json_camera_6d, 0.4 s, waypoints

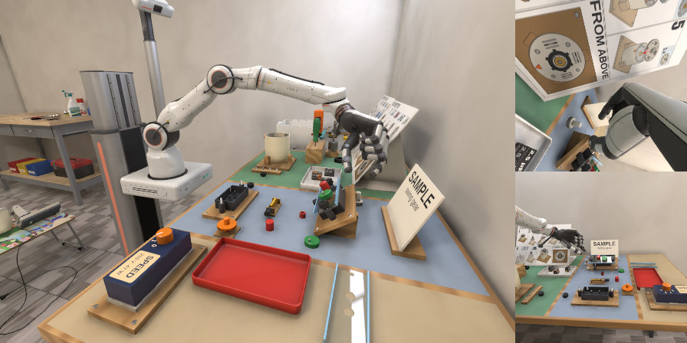R 304 -8 690, -36 84 -40, 88 16 -46, 26, tips 22 33 177, 22 99 178, 9 62 106, -14 57 94, -30 55 85. Base. Camera 340, -3 -94 -34
{"arm": {"position": [0.304, -0.008, 0.690], "rotation": [0.322, 0.517, 0.793, 0.876, 0.155, -0.457], "gripper": 0.026, "thumb": [0.022, 0.033, 0.177], "index": [0.022, 0.099, 0.178], "middle": [0.009, 0.062, 0.106], "ring": [-0.014, 0.057, 0.094], "little": [-0.030, 0.055, 0.085]}, "base": [0.000, 0.000, 0.000]}

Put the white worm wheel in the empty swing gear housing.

{"arm": {"position": [0.308, 0.001, 0.691], "rotation": [0.329, 0.514, 0.792, 0.876, 0.147, -0.459], "gripper": 0.026, "thumb": [0.022, 0.034, 0.177], "index": [0.022, 0.100, 0.178], "middle": [0.009, 0.062, 0.106], "ring": [-0.014, 0.057, 0.094], "little": [-0.030, 0.055, 0.085]}, "base": [0.000, 0.000, 0.000]}
